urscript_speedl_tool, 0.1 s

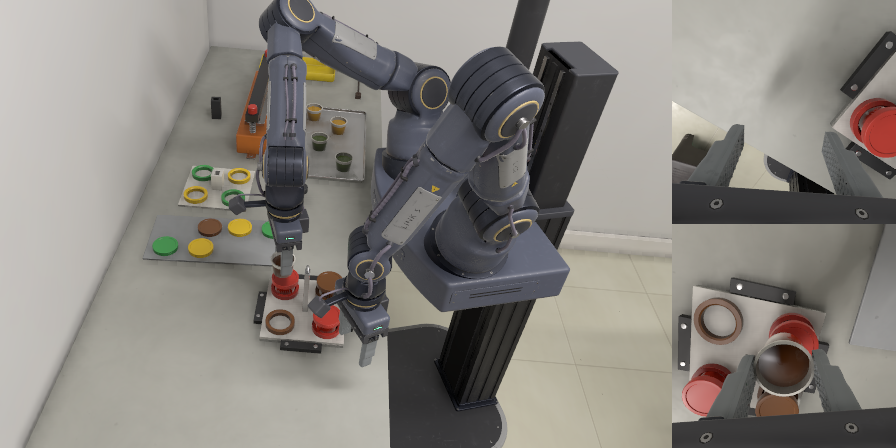R -38 849 880, 1 100 0, -25 0 97, 47. L 102 867 694, 0 100 1, -45 -1 89, 66. Base. Camera 962, 5 65 76, 100 -8 0

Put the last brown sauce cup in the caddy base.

speedl(in_tool([0.039, -0.224, 0.043, 0.00, 0.00, 0.00]), a=5) # right
rq_move(151) # right
speedl(in_tool([0.001, -0.019, -0.005, 0.00, 0.00, 0.00]), a=5) # left
rq_move(101) # left
set_base([0.000, 0.000, 0.00])
